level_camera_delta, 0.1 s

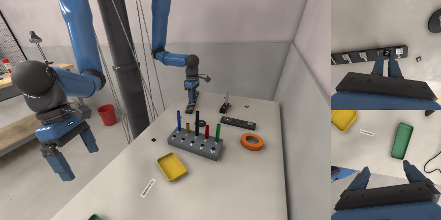R -252 297 266, 16 97 -19, -10 -17 -98, 94. L 124 423 802, 0 100 0, -59 0 -81, 17. Base. Camera 486, -5 52 85, 100 9 0

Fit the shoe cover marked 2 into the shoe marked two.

R500499502500500500500 L500500502500500500483 B487507558
